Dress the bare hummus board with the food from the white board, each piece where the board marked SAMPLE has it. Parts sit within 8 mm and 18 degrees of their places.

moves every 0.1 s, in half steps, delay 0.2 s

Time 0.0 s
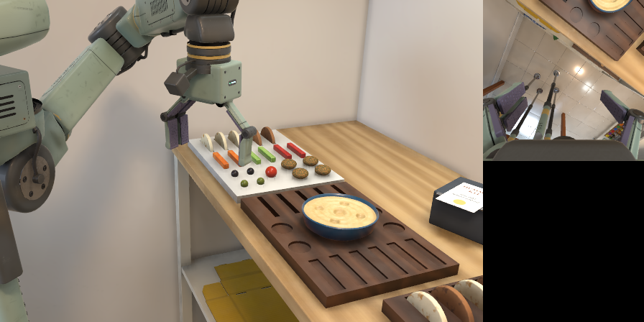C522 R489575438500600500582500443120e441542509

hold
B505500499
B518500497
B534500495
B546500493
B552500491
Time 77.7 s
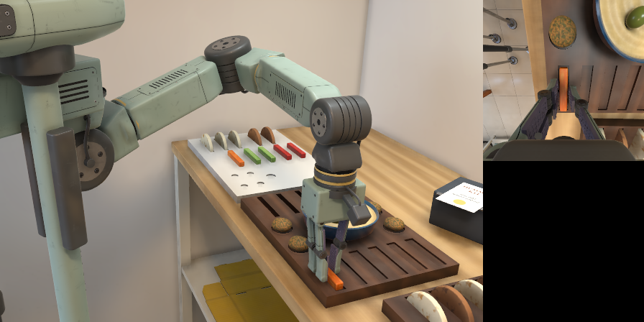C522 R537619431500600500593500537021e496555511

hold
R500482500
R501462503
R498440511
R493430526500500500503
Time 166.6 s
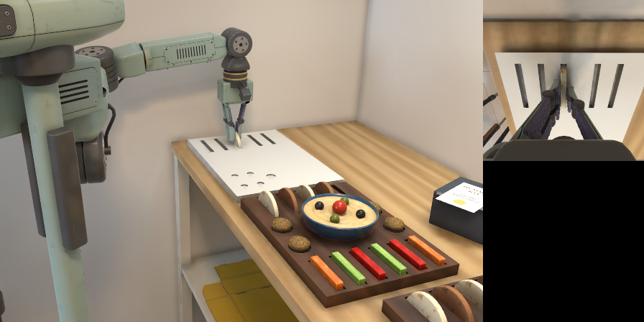C522 R496618587500600500593500537008e417567545

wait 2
R500484500
R500464500
R502436497
R506420490
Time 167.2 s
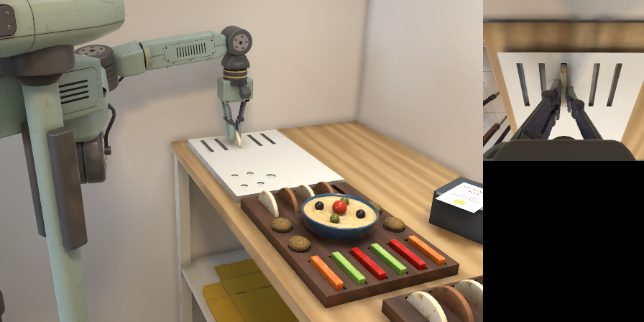C522 R496614588500600500593500537008e417565545

R529434464
R551464433
R563484417
R565490413
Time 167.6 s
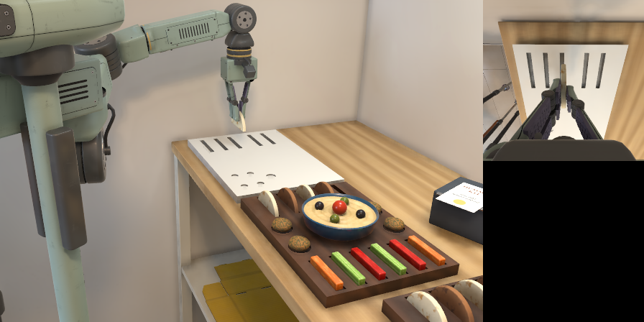C522 R502601580500600500593500537008e421558544

R564494415
R565498413
R564500415
R565500413
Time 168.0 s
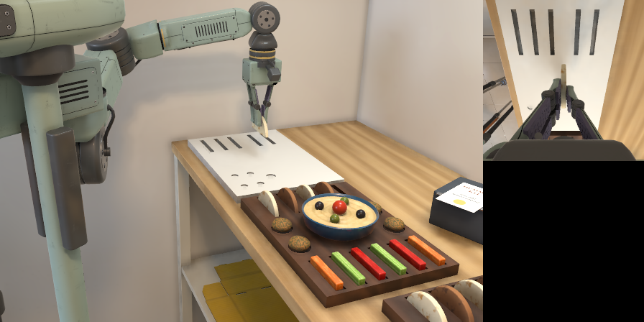C522 R516599561499600501593500537008e429555543

R564500415
R563500417
R564500415
R564502415
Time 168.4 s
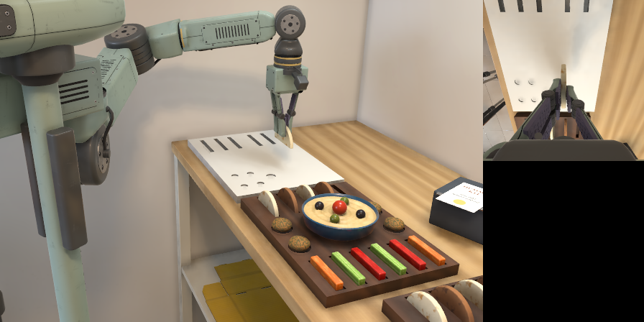C522 R528599545500600501593500537008e438554543

R565504413
R563508417
R562516419
R562526419
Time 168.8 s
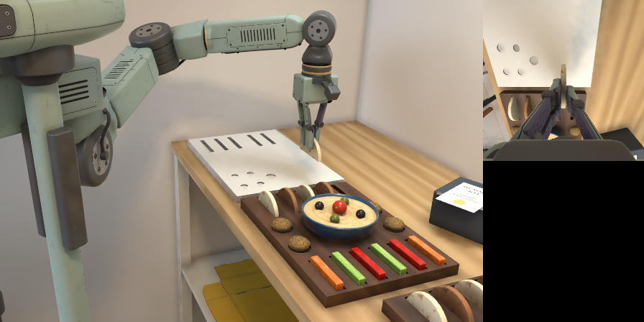C522 R544600525499600500593500537008e456553538

R552538431
R541544445
R524540468
R512528484
